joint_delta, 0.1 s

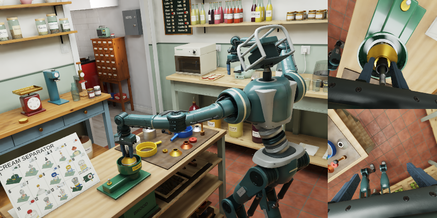R joints 137 33 -118 81 -53 98 -140, 476 -203 397, 0 0 -100, 0 -100 0, 110. L joints 57 92 -61 60 -87 87 -90, 305 713 147, 1 -1 -100, 85 53 0, 36. Torso joints 387. Base. Camera -955 1119 870, 83 -43 -35, -49 -87 -10

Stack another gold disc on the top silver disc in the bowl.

L499500499500501498500514 B500500500
